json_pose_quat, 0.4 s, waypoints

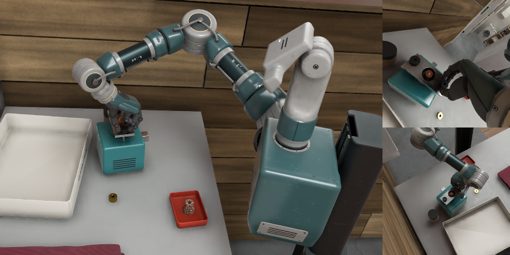R 492 -215 170, 0 2 -100, -80 -60 -1, 17, tips 14 28 125, 24 60 125, 6 60 124, -10 42 56, -22 42 51. Base. Camera 183 781 953, 9 -80 -59, -98 -19 11
{"arm": {"position": [0.492, -0.215, 0.170], "rotation": [0.009, -0.894, 0.449, 0.004], "gripper": 0.017, "thumb": [0.014, 0.028, 0.125], "index": [0.024, 0.060, 0.125], "middle": [0.006, 0.060, 0.124], "ring": [-0.010, 0.042, 0.056], "little": [-0.022, 0.042, 0.051]}, "base": [0.000, 0.000, 0.000]}

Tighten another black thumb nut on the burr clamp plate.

{"arm": {"position": [0.492, -0.212, 0.169], "rotation": [0.001, -0.599, 0.801, 0.005], "gripper": 0.003, "thumb": [0.018, 0.046, 0.119], "index": [0.023, 0.053, 0.123], "middle": [0.006, 0.055, 0.122], "ring": [-0.010, 0.043, 0.055]}}
